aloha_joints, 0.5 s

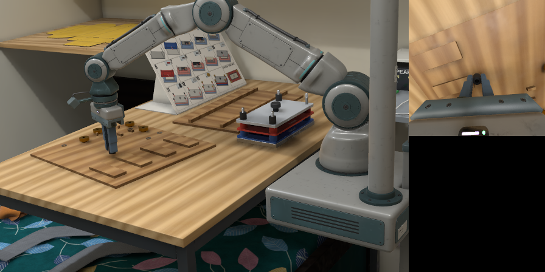R joints -15 51 5 68 -5 61 -48, 673 195 880, 0 -1 -100, 93 -36 1, 19. Torso joints 481. Base. Camera -539 1342 1461, 58 -75 -33, -80 -59 -7
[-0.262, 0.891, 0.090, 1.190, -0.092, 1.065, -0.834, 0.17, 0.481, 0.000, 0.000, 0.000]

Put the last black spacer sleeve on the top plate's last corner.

[-0.140, 0.631, 0.070, 1.566, -0.059, 0.951, -0.948, 0.00, 0.480, 0.000, 0.000, 0.000]
